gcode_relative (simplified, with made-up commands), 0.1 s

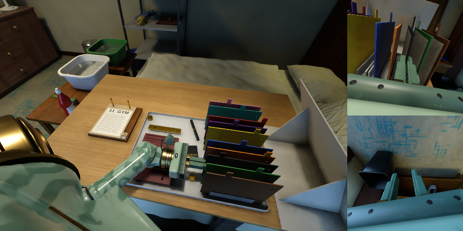R 23 -443 456, 10 -41 -91, 79 59 -18, 30. L 397 118 873, 48 -88 0, -88 -48 0, 2. Base. Head 39 46. Camera 134 51 1361, 54 44 -72, 63 -78 0

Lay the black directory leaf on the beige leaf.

T2 G91 G1 X0.0 Y0.0 Z0.0 A0.0 B0.0 C0.0 S0.1
